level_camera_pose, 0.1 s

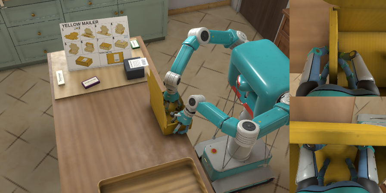R 122 1314 1136, -1 100 -1, 90 1 -44, 66, tips 0 -40 123, 39 0 123, 0 39 124, -39 0 123. L 142 1312 968, -45 88 -15, -81 -33 49, 13, tips 0 6 119, 21 0 120, 0 -20 119, -8 0 118. Base. Camera 1329, -1 73 68, 100 2 0
R531828534499600499590501456066t500500500i500500500m500500500r500500500 L535828492455588485419467549013t500500500i500500500m500500500r500500500 B500500500

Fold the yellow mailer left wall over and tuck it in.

R530831534498600500590502457066i500500501m500500501 L535832492452586485421465550000t500496498i497500499m500503499r504500498
